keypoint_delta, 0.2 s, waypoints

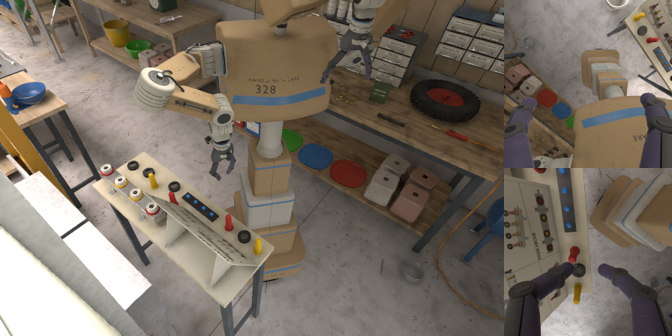R -88 850 757, 1 100 0, 72 -1 69, 29, tips 0 -26 146, 0 20 147. L 304 485 840, 0 100 0, -98 0 -19, 126, tips 0 75 146, 0 -74 147. Base. Camera 1962, 2 73 68, 100 -2 0

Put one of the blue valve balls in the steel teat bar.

R462536514508501503491501496t500506499i500495498 L500500500 B500500500
